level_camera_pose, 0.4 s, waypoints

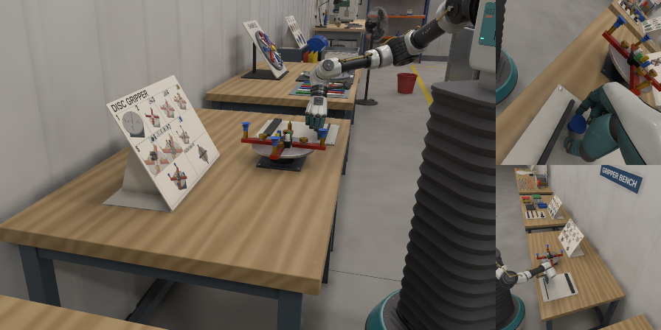R 272 483 1564, 0 100 0, -21 0 -98, 24, tips 15 20 124, 15 74 125, 7 44 74, -10 41 66, -22 39 59. Base. Camera 1327, 0 36 93, 100 -1 0
R568621641500600500479500402024t500500500i500500500m500500500r500500500l500500500 B500500500

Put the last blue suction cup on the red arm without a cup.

R568621641501600500479500402012t500508500i500491500
